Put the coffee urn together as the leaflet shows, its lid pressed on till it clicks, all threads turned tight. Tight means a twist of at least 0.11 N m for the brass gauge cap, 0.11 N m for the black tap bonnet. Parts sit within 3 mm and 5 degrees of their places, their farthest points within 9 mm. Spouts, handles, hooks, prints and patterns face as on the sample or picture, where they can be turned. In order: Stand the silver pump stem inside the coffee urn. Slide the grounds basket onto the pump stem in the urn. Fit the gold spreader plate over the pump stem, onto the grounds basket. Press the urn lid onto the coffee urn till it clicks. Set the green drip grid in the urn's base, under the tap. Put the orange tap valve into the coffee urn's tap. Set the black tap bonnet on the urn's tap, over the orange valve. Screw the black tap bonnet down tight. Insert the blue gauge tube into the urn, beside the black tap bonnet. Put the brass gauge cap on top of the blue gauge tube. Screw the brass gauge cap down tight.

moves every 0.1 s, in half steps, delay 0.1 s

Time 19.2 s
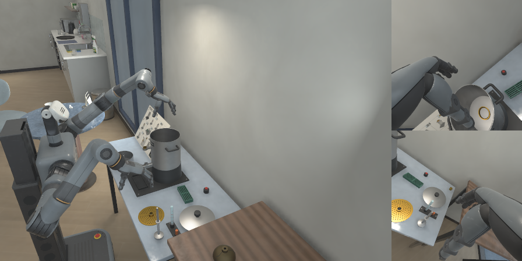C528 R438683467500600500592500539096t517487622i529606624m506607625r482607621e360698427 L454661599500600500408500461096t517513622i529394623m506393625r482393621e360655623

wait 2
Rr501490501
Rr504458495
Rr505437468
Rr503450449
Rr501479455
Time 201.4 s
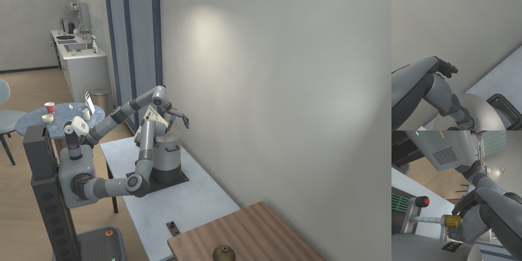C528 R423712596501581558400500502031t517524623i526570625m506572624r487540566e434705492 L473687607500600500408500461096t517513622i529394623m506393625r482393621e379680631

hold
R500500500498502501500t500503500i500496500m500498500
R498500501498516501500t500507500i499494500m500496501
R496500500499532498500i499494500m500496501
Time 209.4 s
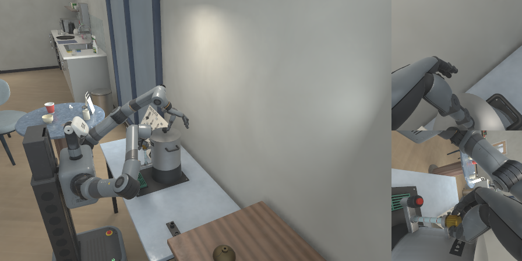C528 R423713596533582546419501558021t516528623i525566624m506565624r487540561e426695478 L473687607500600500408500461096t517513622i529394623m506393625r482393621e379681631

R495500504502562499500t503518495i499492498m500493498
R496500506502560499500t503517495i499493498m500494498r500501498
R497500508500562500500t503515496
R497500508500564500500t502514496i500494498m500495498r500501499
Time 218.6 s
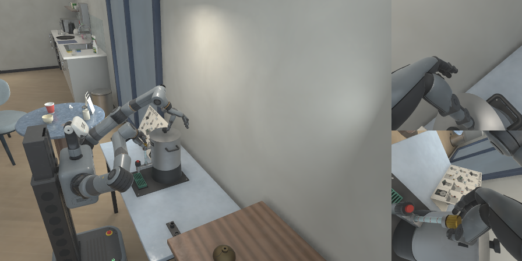C528 R422713597553582523460500592034t517522623i526571625m506572624r487540566e420685478 L473687607500600500408500461096t517513622i529394623m506393625r482393621e379681631

R505500496500440500500
R505500496500440500500
R505500496500436500500e527532516
R505500496500432500500t500501500i500498500m500499500
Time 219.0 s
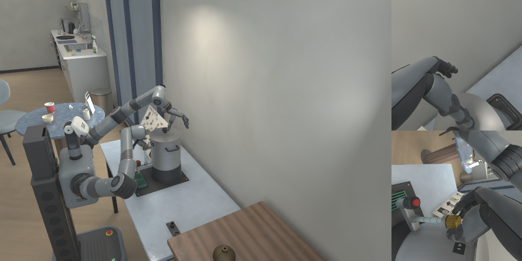C528 R423713596538582544424500565034t517522623i526571625m506572624r487540567e423693476 L473687607500600500408500461096t517513622i529394623m506393625r482393621e379681631

R505500498500428500500t500505500i500495500m500496500
R506502499500426500500e539534559
R506502499500438500500t500504500i500495500m500496500
R504500500498454501500t500501500i500499500m500499500
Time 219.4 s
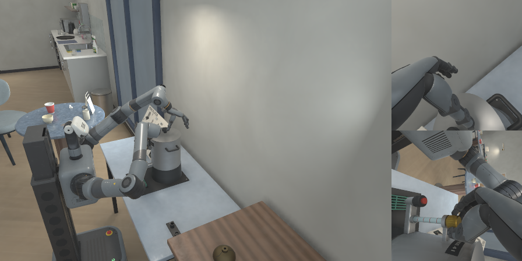C528 R423713596511581557402500518026t517525624i525568625m506568624r487540567e430700484 L473687607500600500408500461096t517513622i529394623m506393625r482393621e379680631

R500500500497486499500t500509498i500495499m500497499r500500499
R496502502499518498500t502522493i499489496m500491496r500500497
R494500501499546498500t502528490i499485495m500488495e475476454
R492500501498564501500t503525491i499487496m500491496r500500497
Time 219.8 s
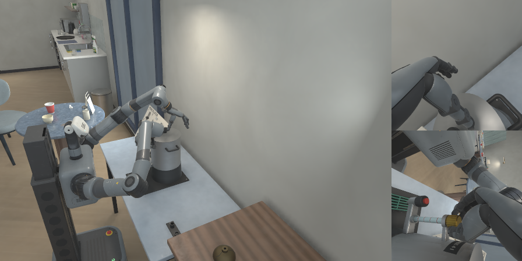C528 R423713596509582557401500516022t517528623i525566624m506565623r487540565e432702488 L473687607500600500408500461096t517513622i529394623m506393625r482393621e379680631

R493500503500570500500i499486496m500490497r500500497
R493500503500570500500t504523492i499487496m500491497r500500497
R493500505500568500500t503521494i499488497m500492498r500500497e461458467
R494500507500564500500t503518495i499489497m500493498r500500497
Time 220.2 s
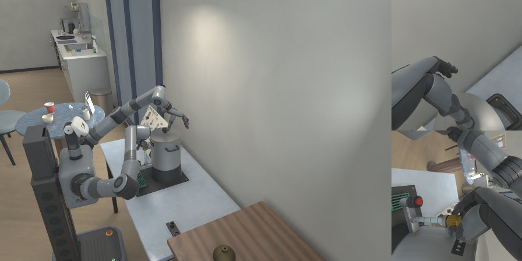C528 R423713596535582545422500562021t516528623i525566624m506565623r487540561e425695477 L473687607500600500408500461096t517513622i529394623m506393625r482393621e379681631

R496500506499562498500t503517495i499490497m500494498
R496500506499560498500t502514496i499493498m500496498r500501498
R499500507500562500500t502512497m500497499
R499500507502566499500t502510498i500494499m500498500r500501499
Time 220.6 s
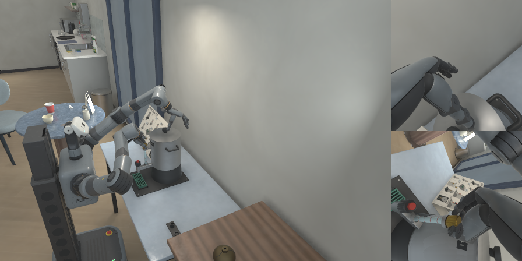C528 R422713597552582524457501590022t517527623i525566624m506565623r487541558e420687476 L473687607500600500408500461096t517513622i529394623m506393625r482393621e379681631

R499500507502570499500r500501499
R500502509500572500500t501509498i500495499m500498499e494452562
R501502508500562500500t500504499i500498499m500499499
R502500505500546500500t500500499i500501500m500501500r500499501
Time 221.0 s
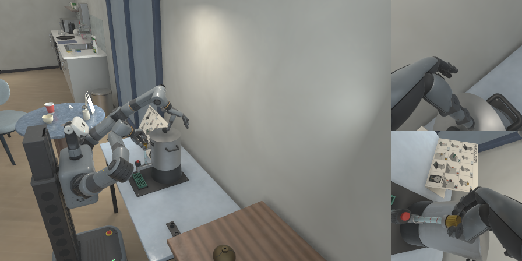C528 R422713597557582496506500600023t517527623i525566625m506565624r487542557e419679486 L472687607500600500408500461096t517513622i529394623m506393625r482393621e379681631

R503500501500514500500t500499500
R501500497500482500500t500499500i500502500m500502500
R499500494500454500500t500499500i500503500m500503500
R499500494500436500500t500498500i500504500m500504500
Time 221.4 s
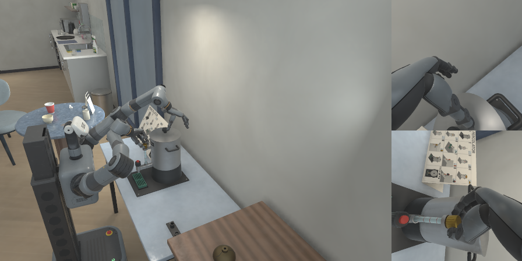C528 R422713597557582495509500600027t517524623i525568624m506567624r487541558e418676490 L472687607500600500408500461096t517513622i529394623m506393625r482393621e379681631

R501500493500430500500e500540436
R501500493503430501500r500500503
R502500495503434501500m500501500r500499505
R502500495501438502500r500499506
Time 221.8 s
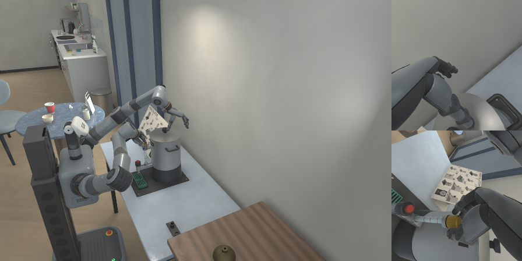C528 R422713597553582523460500592032t517522623i526571625m506570624r487541560e419685477 L473687607500600500408500461096t517513622i529394623m506393625r482393621e379681631

R505500496500440500500m500501501r500500505
R505498496500438500500
R505500496500436500500r500500502e528532518
R505500496500432500500t500502500i500499500m500498500
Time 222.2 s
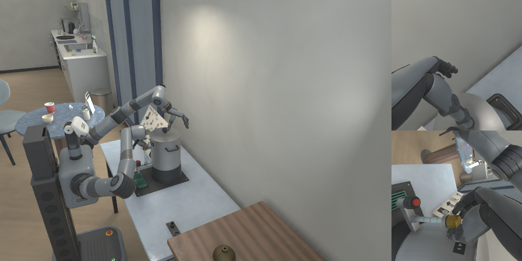C528 R423713596537582544424500565033t517522623i526571625m506572625r487540566e422692475 L473687607500600500408500461096t517513622i529394623m506393625r482393621e379681631

R505500498500428500500t500505500i500495500m500494500r500500501e538532547
R506500499500426500500
R504500500500438500500t500504500i500495500m500495500
R504502500497454499500i500499499m500499499
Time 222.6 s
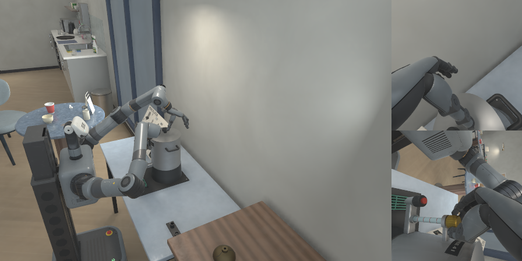C528 R423713596510581557402500518025t517526624i525567625m506566625r487540567e430699484 L473687607500600500408500461096t517513622i529394623m506393625r482393621e379680631

R502502499497474499500t501513496i500495498m500495497r500500498
Rt502521493i499490497m500491496r500500497
R498500501500498500500t502522493i499490497m500490496r500500497
R497500499t502522493i499489497m500489496r500500497
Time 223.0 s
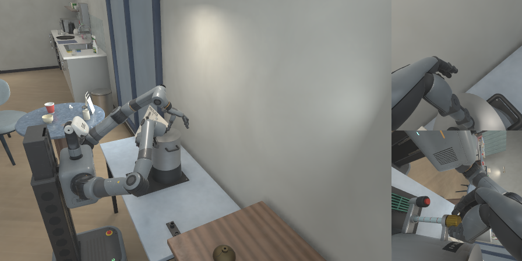C528 R423713596501582558400500502021t517528623i525566624m506565624r487540564e433702490 L473687607500600500408500461096t517513622i529394623m506393625r482393621e379681631

Rr500500497
Rt503521494m500491497r500500497
R496500500499512498500t503520494i499491498r500500497
R496500500497528499500t503519494i499492498m500492497r500500497
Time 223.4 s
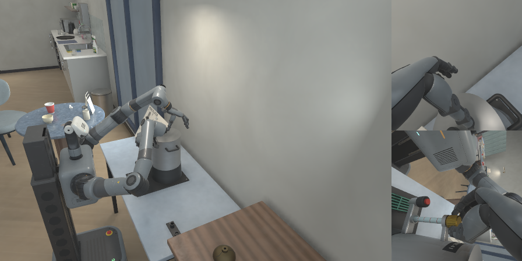C528 R423713596502582558400500503021t516528623i525566624m506564624r487540561e433702490 L473687607500600500408500461096t517513622i529394623m506393625r482393621e379681631

R494500501498548501500t502518495m500493497
R492500501500564500500t502516495i499493498r500501498
R493500503502570499500t502515496m500494498
R493502503500572500500i500494499r500501499e459460452
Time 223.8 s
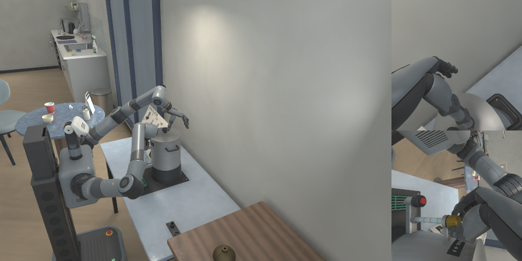C528 R423713596523582552408500540022t516528623i525566624m506565624r487541558e429699482 L473687607500600500408500461096t517513622i529394623m506393625r482393621e379681631

R493502505500568500500r500501499e461456467
R495502504500564500500r500501499
R495502504500562500500
R498502505500560500500t503514496m500494498r500501500
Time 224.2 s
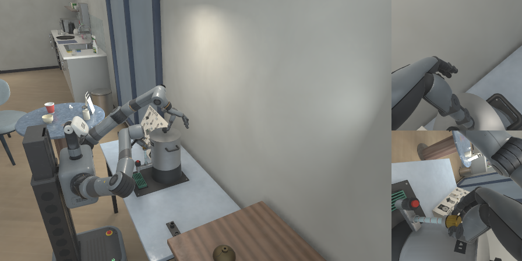C528 R422713596545582535438500579022t516528623i525566624m506565624r487542556e422690475 L472687607500600500408500461096t517513622i529394623m506393625r482393621e379680631

R498502505499562498500t503513497m500495498
R499502507499566498500
R499504507499570498500e496458550
R501504506499572498500t502511497i500495498
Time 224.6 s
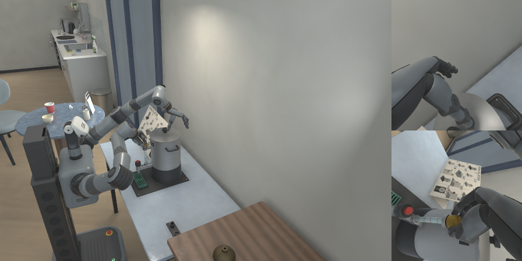C528 R422713597556582511480500598022t517527623i525566624m506565624r486543557e420684479 L472687607500600500408500461096t517513622i529394623m506393625r482393621e379680631

R501502506499562498500t501505499i500498499m500498499
R502502505499548498500t500499500i500501500m500501500
R503502501500516500500t500499500
R501502497500484500500t500499500i500502500m500502500
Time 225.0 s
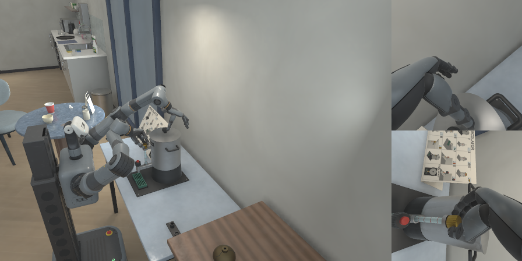C528 R422713597556582489519500598025t516526623i525567624m506566624r486543557e419676491 L472687607500600500408500461096t517513622i529394623m506393625r482393621e379681631

R501502493500456500500t501499500i500503500m500503500e502526451
R501500493500436500500t501497500i500504500m500504500
R501498493500430500500t500497500
R502498495502432499500t500498500m500503500r500499504
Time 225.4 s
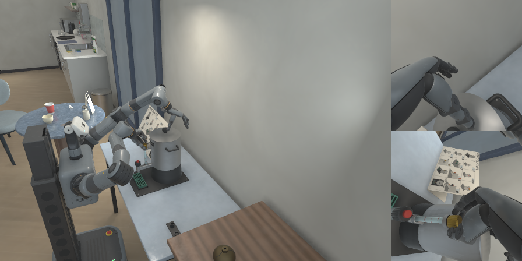C528 R422713597557582509484500599030t517523623i526571624m506569624r486543557e419681483 L473687607500600500408500461096t517513622i529394623m506393625r482393621e379680631

R504498494503434501500r500499505
R504500494501438502500r500499505
R505500496500440500500r500499505e510526493
R504500498500438500500r500499504
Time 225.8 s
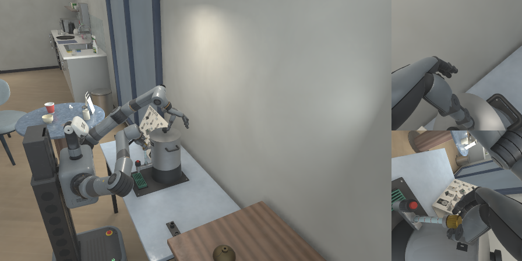C528 R422713596546582534441500580033t517522623i526572624m506572624r487542562e420689475 L473687607500600500408500461096t517513622i529394623m506393625r482393621e379680631

R504498498500436500500r500499504
R505500496500432500500t500501500m500499500
R505500498499428498500t500505500i500496500m500496500e540534546
R505500498497426499500
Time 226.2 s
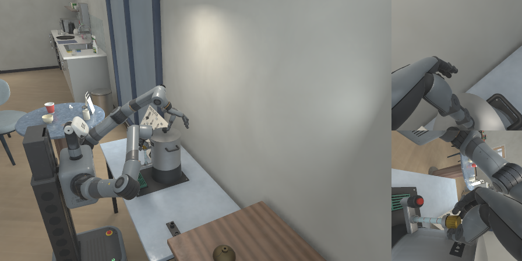C528 R423713596525581552410500544032t517523623i526571624m506571624r487540567e426696478 L473687607500600500408500461096t517513622i529394623m506393625r482393621e379681631

R506500499498438501500t500504500m500496500
R504502500500454500500t500499500i500496500m500496500e521516548
R500502500499484498500t500505499i500499500m500498500
R496502500497516499500t502519495i499493498m500493497r500500497
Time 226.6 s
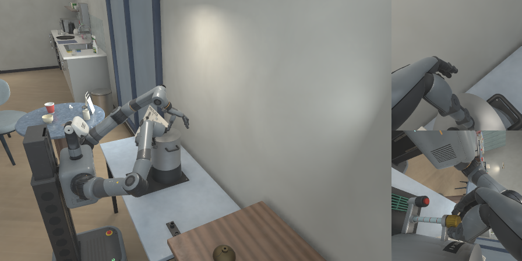C528 R423713596503581558400500505025t517525624i525567624m506566624r487540567e433701489 L473687607500600500408500461096t517513622i529394623m506393625r482393621e379681631

R494500501497546499500t503530489i499488496m500489495
R492500501498564501500i499488496r500500497
R490500502500572500500t504527491i499487497m500489496r500500497e459462442
R491500504499572498500t504524492i499488497r500500497e457456451
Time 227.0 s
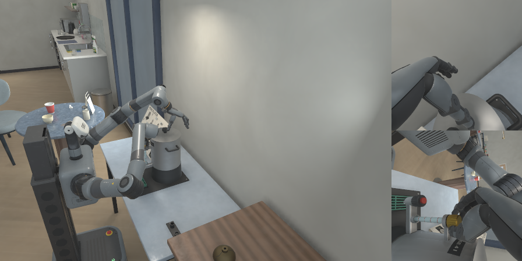C528 R423713596526582551411500546021t516529623i525566624m506565624r487540563e427696479 L473687607500600500408500461096t517513622i529394623m506393625r482393621e379681631

R491500504499568498500t504523493i499489497m500491497r500500497e461458467
R493502505500564500500t503520494i499491497m500492497r500500497e467462480
R495502504502562499500t503517495i499492498m500494498e474466492
R495502504502562499500t503515495i499493498m500495498r500501498
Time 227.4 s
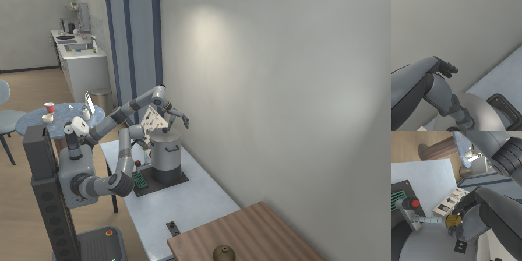C528 R423713596545582535438500578021t516528623i525566624m506565624r487540559e421690475 L473687607500600500408500461096t517513622i529394623m506393625r482393621e379681631

R496502506500564500500t503514496r500501498
R497502508500566500500
R497502508499570498500t503517495i499492498m500493497r500501499
R499502507499572498500t502515496i499493498m500494498e493454564
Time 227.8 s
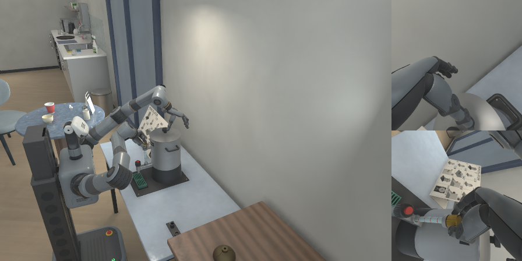C528 R422713597556582511480500598022t517528623i525567624m506565624r487541557e419683479 L473687607500600500408500461096t517513622i529394623m506393625r482393621e379680631

R501502506499562498500t501506499i500497500m500498500
R500502504499548498500t500499500i500501500m500501500r500499501
R502502504501528497500i500501500m500501500
Rt500499500i500502500m500502500
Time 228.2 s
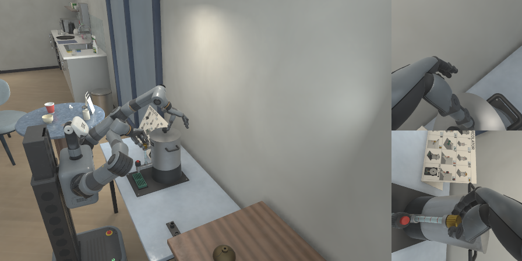C528 R422713597556582488521500598024t516526623i525567624m506566624r487542557e418675491 L472687607500600500408500461096t517513622i529394623m506393625r482393621e379681631

R500502500500502500500t501499500i500503500m500503500
R500500500t501498500i500503500m500503500
hold
Rt500498500i500500501m500502500r500500502
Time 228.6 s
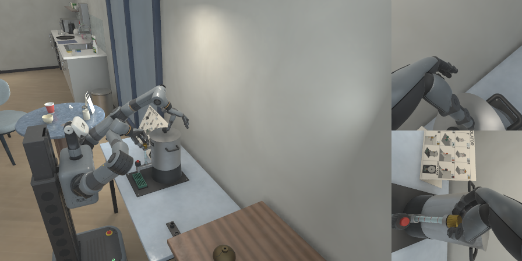C528 R422713597556582487523500597029t517524623i526571624m506569624r487541558e417674493 L473687607500600500408500461096t517513622i529394623m506393625r482393621e379681631

R499498498500488500500t500498500i500500501r500499505
R499498498500472500500m500502500r500499506
R500498496500452500500i500501499r500500505
R501500493500436500500r500500504e502538436
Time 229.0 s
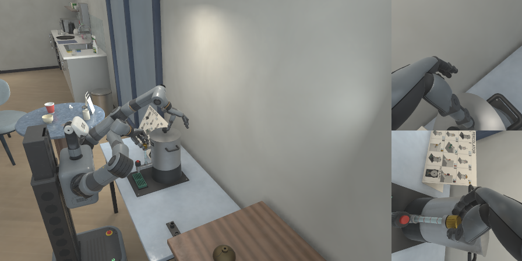C528 R422713597558582495509500600033t517522623i526571625m506571624r487540563e418676490 L472687607500600500408500461096t517513622i529394623m506393625r482393621e379681631

R501500493501430502500i500501500
R501500493501432502500
R502498495501436502500
R504500494502438499500
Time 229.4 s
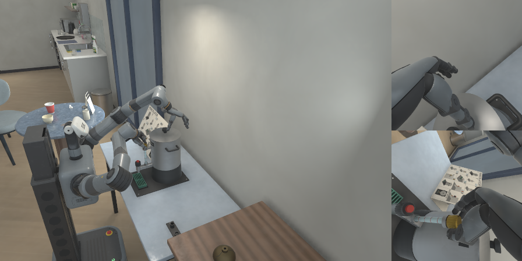C528 R422713597553582523460500592034t517522623i526572625m506572624r487540566e419684478 L473687607500600500408500461096t517513622i529394623m506393625r482393621e379681631

R504500494502440499500e513528490
R505500496500438500500
R503500497498434501500
R505500498500430500500t500501500i500498500m500499501
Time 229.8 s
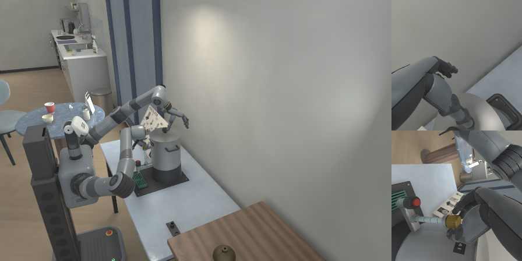C528 R423713596538582544424500565034t517522623i526572625m506572624r487540566e422691475 L472687607500600500408500461096t517513622i529394623m506393625r482393621e379680631

R505500498500428500500t500505500i499494500m500496501e537532545
R505502498500428500500
R504500498500438500500t500504500i500495500m500494500
R504502500497454499500m500498499
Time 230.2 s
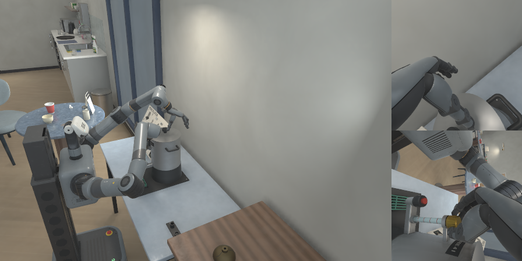C528 R423713596511581557402500519026t517525624i525567625m506568625r487540566e430698483 L473687607500600500408500461096t517513622i529394623m506393625r482393621e379680631

R501502502497486499500t501515496i499492498m500493497r500500498e513518525
R496502502497518499500t502525492i499487496m500489495r500500497
R496500500499546498500m500491496r500500497
R493500503499564498500t503522493m500491497r500500497
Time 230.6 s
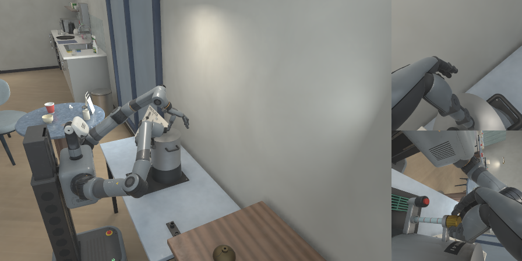C528 R423713596509582557401500516021t516528623i525565625m506565624r487540564e432702488 L473687607500600500408500461096t517513622i529394623m506393625r482393621e379681631

R493500503500570500500t503519494m500492497r500500497
R493500505500572500500t502517495i499490497m500493498r500500497
R495500504500568500500t502515496i499491497m500494498r500500497e461456467
R495500504500564500500t502514497i499492498m500495499
